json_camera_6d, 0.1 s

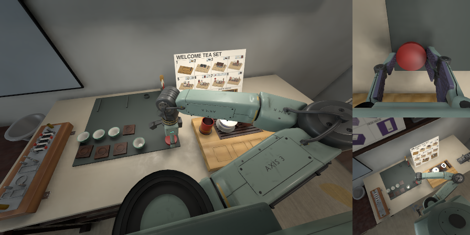R -24 101 571, 0 64 77, -20 -75 63, 60. Base. Head -11 50. Camera 530, 0 -64 -77
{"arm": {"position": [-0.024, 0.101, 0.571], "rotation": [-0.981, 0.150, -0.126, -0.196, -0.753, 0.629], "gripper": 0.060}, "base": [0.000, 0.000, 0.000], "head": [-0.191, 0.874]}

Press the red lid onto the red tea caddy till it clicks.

{"arm": {"position": [-0.024, 0.101, 0.571], "rotation": [-0.980, 0.151, -0.128, -0.198, -0.752, 0.628], "gripper": 0.046}, "base": [0.000, 0.000, 0.000], "head": [-0.192, 0.874]}
